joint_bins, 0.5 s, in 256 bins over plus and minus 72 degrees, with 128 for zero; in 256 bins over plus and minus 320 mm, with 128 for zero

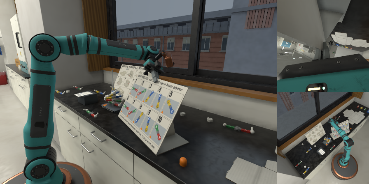R joints 11 6 93 -53 101 72, 609 -288 1056, -43 -71 -55, 86 -13 -50, 3. Base. Camera 57 -864 1231, 58 76 -28, 80 -60 -1

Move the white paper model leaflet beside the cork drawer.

128 128 128 128 128 128 0 128 128 128
